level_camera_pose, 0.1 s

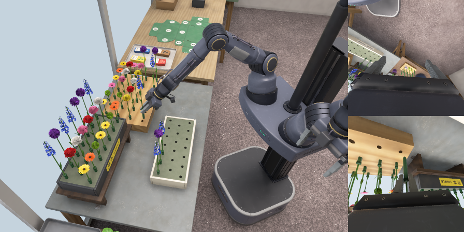R -157 1012 929, -65 74 -14, 21 0 -98, 13. L 437 679 431, -17 98 -7, 37 0 -93, 110. Base. Camera 1914, 1 75 66, 100 -1 0
R461753482435574486521500402013 L609670358483598493537500407110 B500500500

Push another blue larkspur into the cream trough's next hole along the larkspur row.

R469751474435574482526500404012
